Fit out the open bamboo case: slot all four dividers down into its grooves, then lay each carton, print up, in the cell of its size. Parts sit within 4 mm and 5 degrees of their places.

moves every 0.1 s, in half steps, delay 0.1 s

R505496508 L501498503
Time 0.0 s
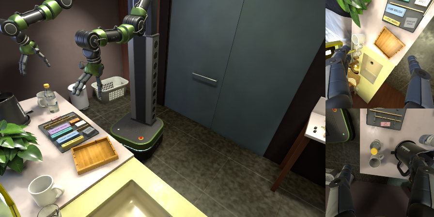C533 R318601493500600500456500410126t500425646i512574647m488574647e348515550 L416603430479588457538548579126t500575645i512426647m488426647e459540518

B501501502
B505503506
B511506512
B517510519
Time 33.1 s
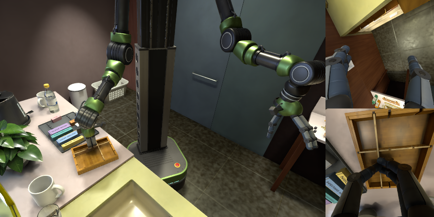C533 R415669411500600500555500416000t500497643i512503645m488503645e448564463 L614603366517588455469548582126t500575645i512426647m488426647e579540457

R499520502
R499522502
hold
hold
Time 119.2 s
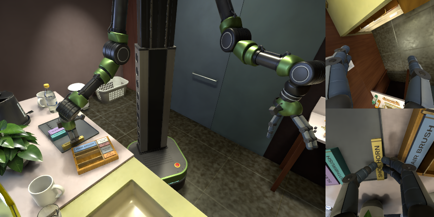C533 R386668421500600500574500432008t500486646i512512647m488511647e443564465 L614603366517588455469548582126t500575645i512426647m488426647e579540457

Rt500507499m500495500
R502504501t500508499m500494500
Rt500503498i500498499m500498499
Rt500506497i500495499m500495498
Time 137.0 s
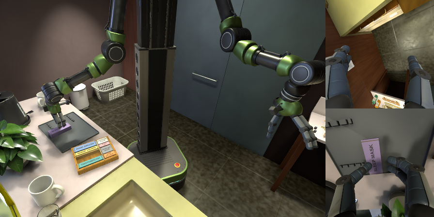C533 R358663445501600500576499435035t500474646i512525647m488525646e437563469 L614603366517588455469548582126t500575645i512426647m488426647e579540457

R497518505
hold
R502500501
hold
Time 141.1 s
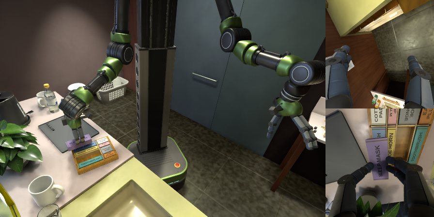C533 R406655405499600500559501419027t500478645i512521647m488522647e448564464 L614603366517588455469548582126t500575645i512426647m488426647e579540457

R570516443499510497500
R545522463499508497500
R524524482
R508520495
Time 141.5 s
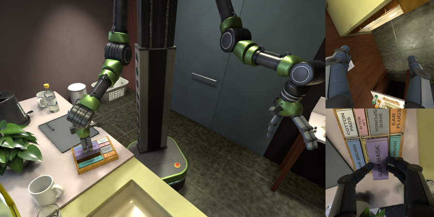C533 R416658397500600500555501416027t500478645i512521647m488522647e447562456 L614603366517588455469548582126t500575645i512426647m488426647e579540457

hold
R499504502
hold
hold
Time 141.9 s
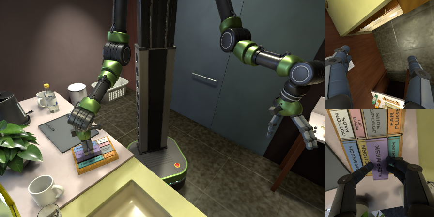C533 R416660397500600500554500416027t500478645i512521647m488522647e447562455 L614603366517588455469548582126t500575645i512426647m488426647e579540457

hold
R499498502
R498498503498500499500
R496500502500502496500
R496504502504502491500
R497508501505500492500
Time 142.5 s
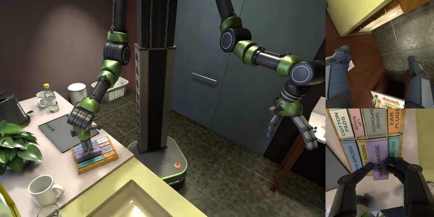C533 R416660397502600500554499416027t500478645i512521647m488522647e446562454 L614603366517588455469548582126t500575645i512426647m488426647e579540457

R499508502
R497508501
R496506500
hold
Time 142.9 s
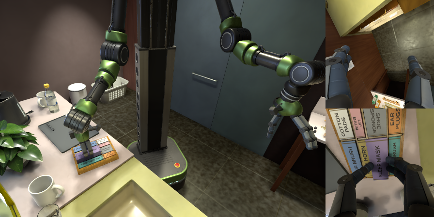C533 R415662397505600503554500416027t500478645i512521647m488522647e445561451 L614603366517588455469548582126t500575645i512426647m488426647e579540457

R497502501499500502500
R499502502498500503500
R501504503496500507500
R503506502494500506500
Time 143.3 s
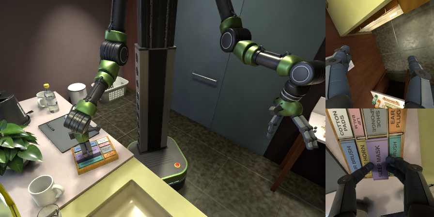C533 R415663397504600502554500416026t500478645i512522647m488522647e445561451 L614603366517588455469548582126t500575645i512426647m488426647e579540457

R505506503494500506500
R503504502497500505500
R502502504498500503500
hold
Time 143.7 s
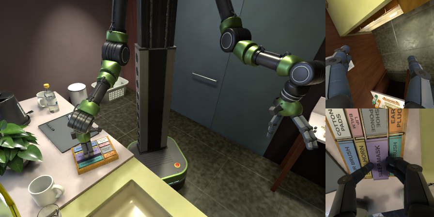C533 R416664397500600499554499416026t500478645i512522647m488522647e446561452 L614603366517588455469548582126t500575645i512426647m488426647e579540457

hold
hold
R501504503
R501512503
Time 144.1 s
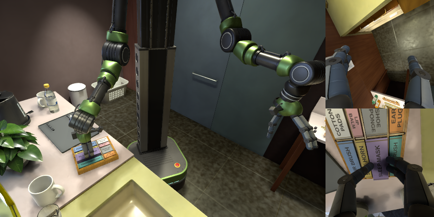C533 R416664397500600499554499416026t500478645i512522647m488522647e446561453 L614603366517588455469548582126t500575645i512426647m488426647e579540457

R501516503
R499514502
R499510502
hold
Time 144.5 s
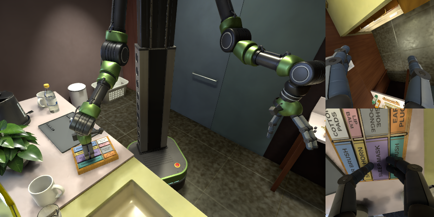C533 R416667397500600499554499416026t500478645i512522647m488522647e445561450 L614603366517588455469548582126t500575645i512426647m488426647e579540457

Rt500506498i500495498m500495498
R502500501t500500499i500500499m500500499
Rt500496500i500504500m500504500
Rt500495500
Rt500495501
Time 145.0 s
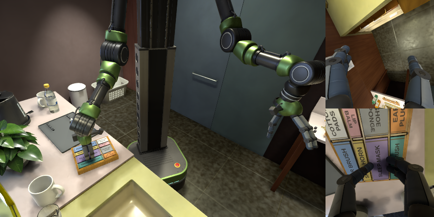C533 R416667397500600499554499416032t500475645i512524646m488524646e445560450 L614603366517588455469548582126t500575645i512426647m488426647e579540457

Rt500495501
R500494504i500502500
R500486504i500501500
R500472504
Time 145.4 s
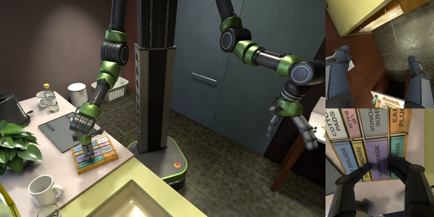C533 R416666397500600499554499416036t500473645i512526646m488525647e445561451 L614603366517588455469548582126t500575645i512426647m488426647e579540457

R501458503t500494500i500504500m500505500
R506444513t500488500i500513500m500513500
R512436526t500481500i500520500m500521500
R526432552t500481500i500521500m500521500
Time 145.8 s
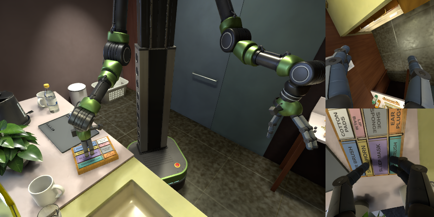C533 R417658399500600499554499416058t500461646i512536647m488536647e448563459 L614603366517588455469548582126t500575645i512426647m488426647e579540457

R536432573
R537444579
R532456565
R519476541
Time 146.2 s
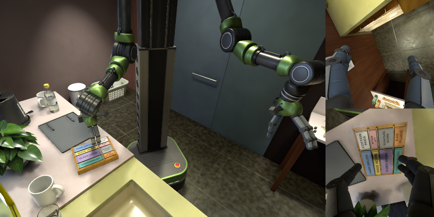C533 R422648410500600499554499416085t500448646i512550647m488550647e453565476 L614603366517588455469548582126t500575645i512426647m488426647e579540457

hold
R501498506
hold
hold
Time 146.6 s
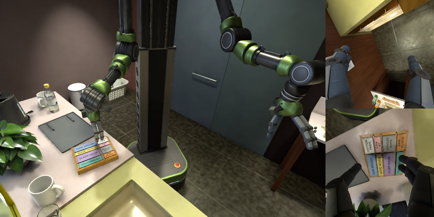C533 R423646412500600499554499416085t500448646i512550647m488550647e454565479 L614603366517588455469548582126t500575645i512426647m488426647e579540457

hold
hold
hold
hold
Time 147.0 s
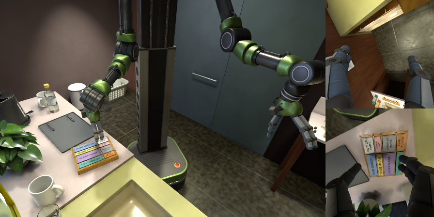C533 R423646413500600499554499416085t500448646i512550647m488550647e454565479 L614603366517588455469548582126t500575645i512426647m488426647e579540457

hold
hold
hold
hold
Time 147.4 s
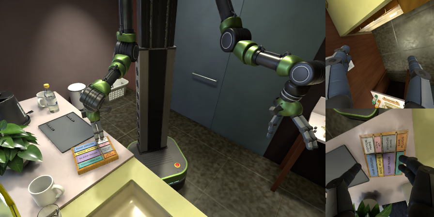C533 R423646413500600499554499416085t500448646i512550647m488550647e454565479 L614603366517588455469548582126t500575645i512426647m488426647e579540457

hold
hold
hold
hold
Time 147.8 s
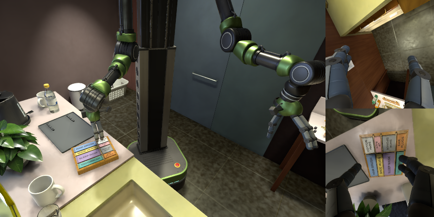C533 R423646413500600499554499416085t500448646i512550647m488550647e454565479 L614603366517588455469548582126t500575645i512426647m488426647e579540457

done
